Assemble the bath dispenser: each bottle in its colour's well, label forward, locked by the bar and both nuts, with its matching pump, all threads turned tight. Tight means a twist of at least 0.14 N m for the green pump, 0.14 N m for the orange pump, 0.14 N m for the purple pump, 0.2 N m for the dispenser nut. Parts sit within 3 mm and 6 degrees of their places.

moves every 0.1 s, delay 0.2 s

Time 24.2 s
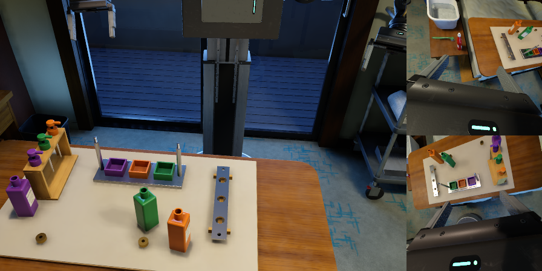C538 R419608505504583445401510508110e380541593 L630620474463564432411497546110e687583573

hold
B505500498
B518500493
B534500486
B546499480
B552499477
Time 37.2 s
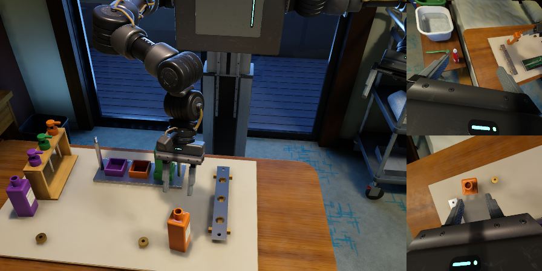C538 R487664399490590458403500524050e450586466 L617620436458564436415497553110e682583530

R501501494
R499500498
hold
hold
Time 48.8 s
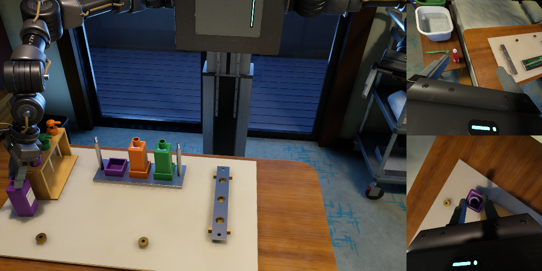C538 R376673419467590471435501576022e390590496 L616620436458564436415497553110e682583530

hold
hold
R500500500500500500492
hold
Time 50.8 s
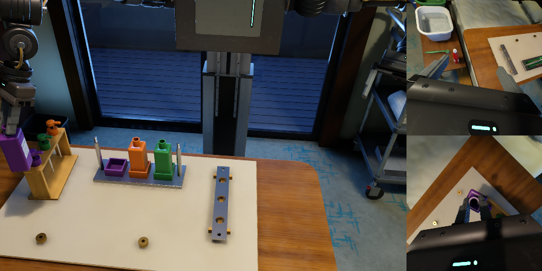C538 R386629426475590464419500558021e385561507 L616620436458564436415497553110e682583530

R549499532501464500500e481504532
R552505533500462499500e483508529
R553508534500462499500
R553511535500462499500
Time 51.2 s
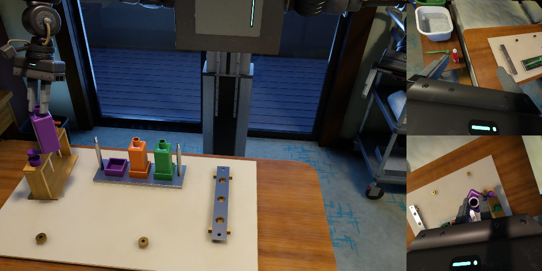C538 R401627437490590457402499521021e379560517 L616620436458564436415497553110e682583530

R552515535500463499500
R547522532501466499500
R540529527501471500500
R530540520500478500500
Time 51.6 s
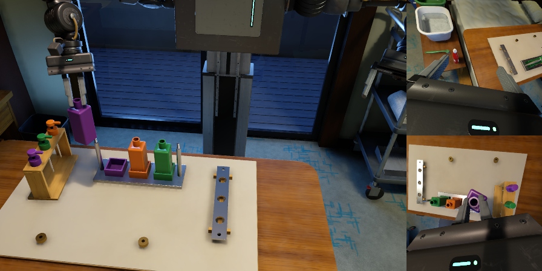C538 R421632451512590458404500471021e374565526 L616620436458564436415497553110e682583530

R520548514500485499500
R511549508500492499500
R505545504500496499500
R503534502
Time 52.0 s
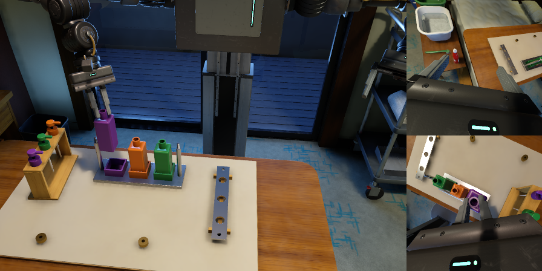C538 R432648459523590464416500446021e372572525 L616620436458564436415497553110e682583530

R502523502500499500500
R501510501
R500503501
hold
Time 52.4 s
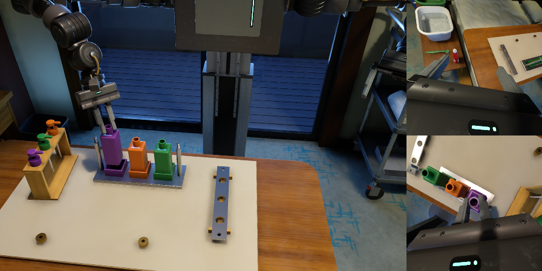C538 R433660460524590464417500444021e372580524 L616620436458564436415497553110e682583530

hold
R500501500
R500503499
R500506499
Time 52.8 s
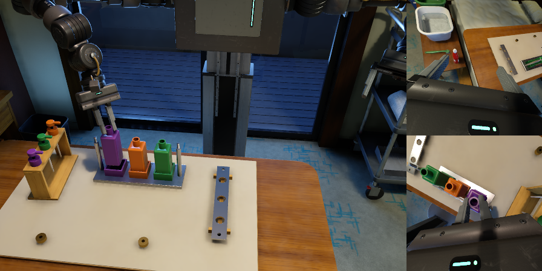C538 R433660460524590464417500444021e372580524 L616620436458564436415497553110e682583530

R500509499
R500513500
R501515501500500499500
R500514501
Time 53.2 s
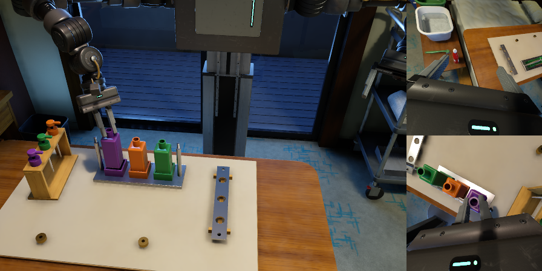C538 R433664459524590464417500444021e372582523 L616620436458564436415497553110e682583530

R500512500
R500509500e501500498
R500506500e501500497
hold
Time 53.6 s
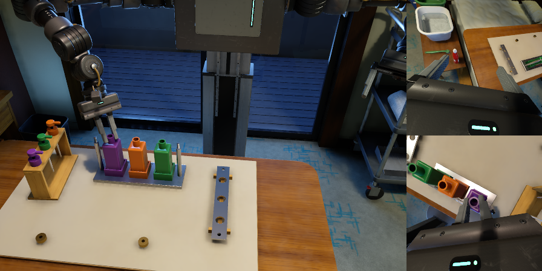C538 R433669459525590464417501444021e372585522 L616620436458564436415497553110e682583530

hold
hold
hold
R500501500501500500519
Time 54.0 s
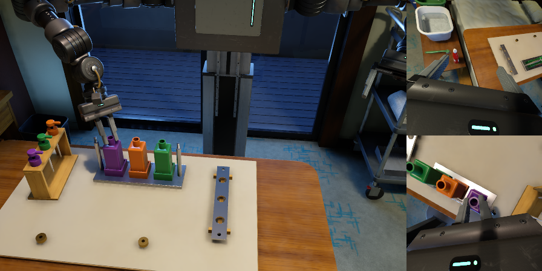C538 R433670459525590464417501444021e372585522 L616620436458564436415497553110e682582530

hold
hold
R500500501500500500500
hold
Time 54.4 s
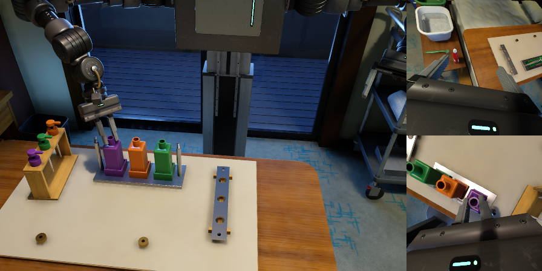C538 R433670459525590465417501444036e372585522 L616620436458564436415497553110e682582530

hold
hold
R499497501
R499493502
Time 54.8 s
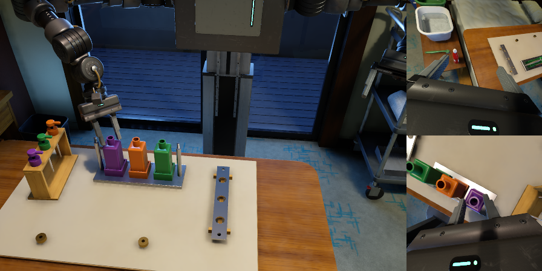C538 R433670459525590464417501444040e372584522 L616620436458564436415497553110e682582530

R501486503500501500500
R506481502501503501500
R517479497501505501500
R528482491502507501526
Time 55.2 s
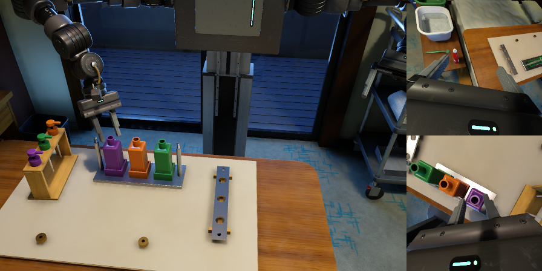C538 R434665460524590464416501446040e372582523 L616620436458564436415497553110e682582530

R540488484503509502500e530479448
R547494480504511502500
R551498478504512502500
R551500478504512502500
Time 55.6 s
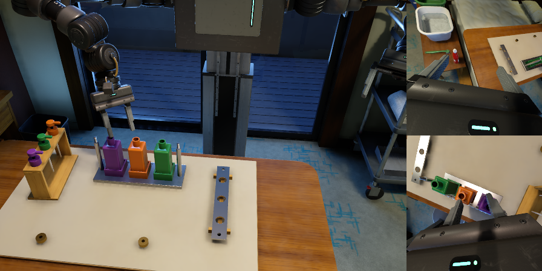C538 R445660457519592465411501454061e379577511 L616620436458564436415497553110e682583530

R551502480504512502500
R550505480504512501500
R549510480504512501500e559498459
R548516480504511501500
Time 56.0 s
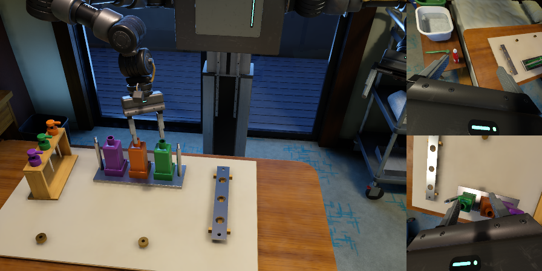C538 R466660448511594468405500469066e401572487 L616620436458564436415497553110e682583530

R547522481504511501500
R545526482503511500500
R544528483503510500500
R543530483503510500500
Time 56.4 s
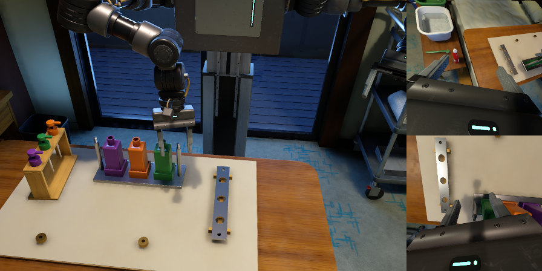C538 R487669440504596472401500487066e431576471 L616620436458564436415497553110e682583530

R543531483503510500500
R542531483503510500500
R539529484503509500500
R532525487502507500500
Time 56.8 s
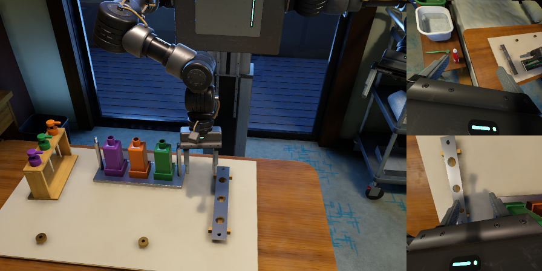C538 R505681434500597477400500500066e452587466 L616620436458564436415497553110e682583530

R522518491501505500500
R513512494501503500500
R506506497
hold
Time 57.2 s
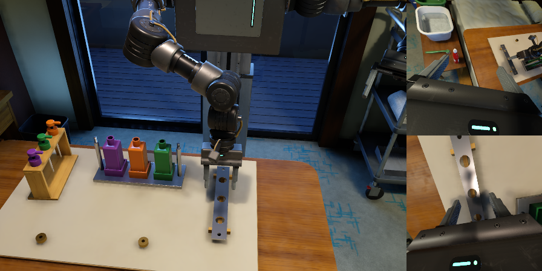C538 R515689430498598480400500508066e467594466 L616620436458564436415497553110e682583530

hold
hold
hold
R500502499499500500492
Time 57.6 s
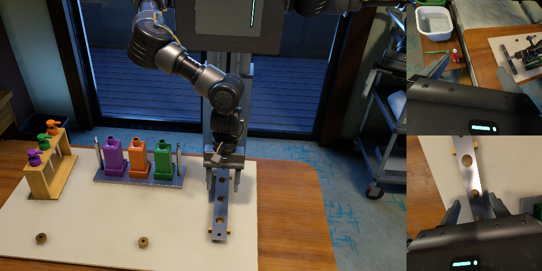C538 R516689430498598480400500509066e467595466 L616620436458564436415497553110e682583530

R500505498
R499510498
R499513497
R499516496
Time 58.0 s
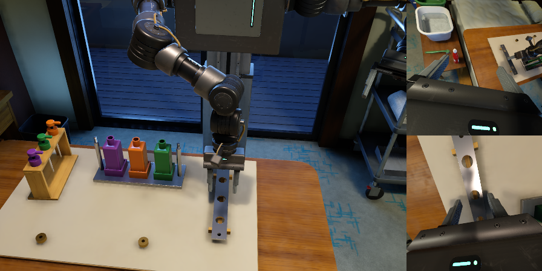C538 R516691429498598479400500509058e468595466 L616620436458564436415497553110e682583530

R499515496
R499511497
R499507498
R500504499
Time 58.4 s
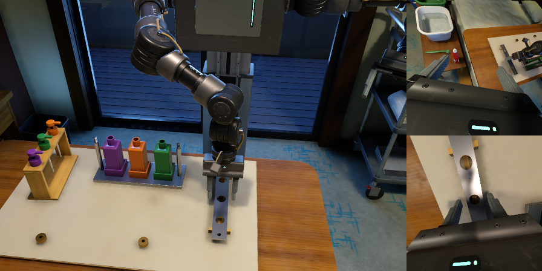C538 R515696428498598480400500509058e469599467 L616620436458564436415497553110e682583530

hold
R500500500
R499499500499501500476
hold
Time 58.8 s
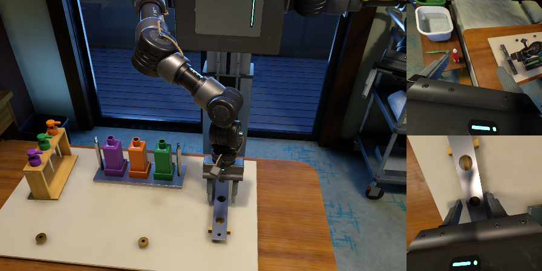C538 R515698427498598479400500509058e470601467 L616620436458564436415497553110e682583530

R500500500500500500500
R500500500
hold
hold
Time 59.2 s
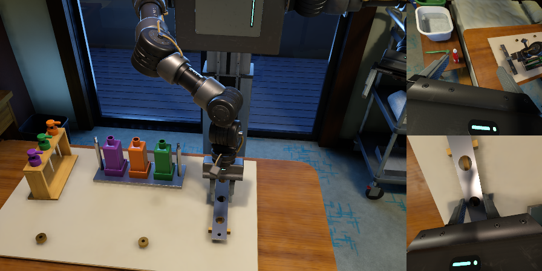C538 R515698427498598479400500509040e469601467 L616620436458564436415497553110e682583530

R500500500500500500492
hold
hold
R499496500
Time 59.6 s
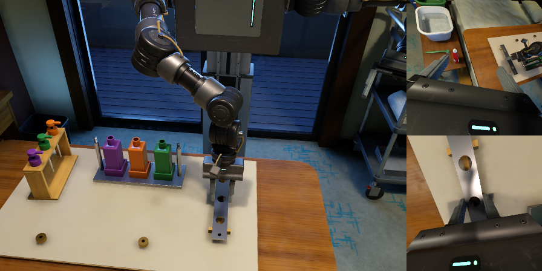C538 R515698427498598479400500509040e469601467 L616620436458564436415497553110e682583530

R499491501500499500500e496490499
R496481502500497500500e492483497
R492472504500495500500e484476497
R487461507500491500500e475468497
